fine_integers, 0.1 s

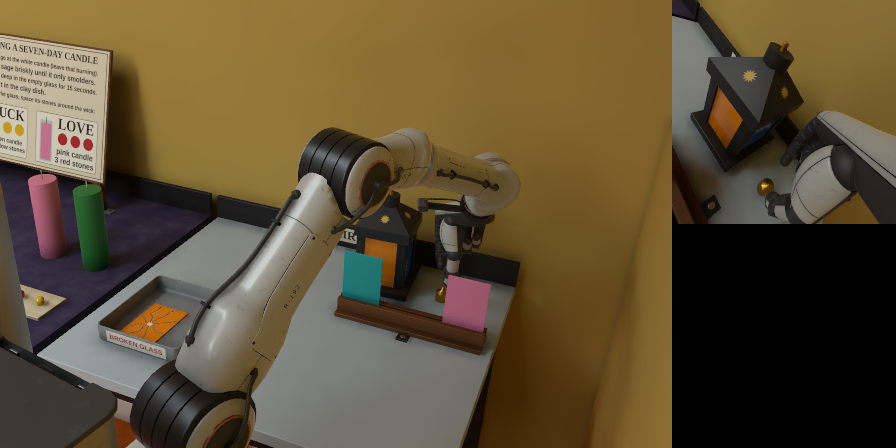R 793 -34 935, -1 1 -100, 83 56 0, 28, tips 21 32 176, 22 101 178, 9 62 105, -14 57 94, -30 56 84. Base. Camera -410 -451 1667, 77 44 -45, 51 -86 4
79344,-3355,93495,-14602,-27679,-51,2770,2120,3245,17643,2150,10089,17815,887,6202,10532,-1397,5678,9391,-3027,5583,8403,0,0,0

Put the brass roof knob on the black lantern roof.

79408,-3381,92831,-14662,-27698,-61,2698,2131,3184,17645,2133,10028,17806,873,6225,10569,-1400,5684,9389,-2993,5572,8404,0,-8,0
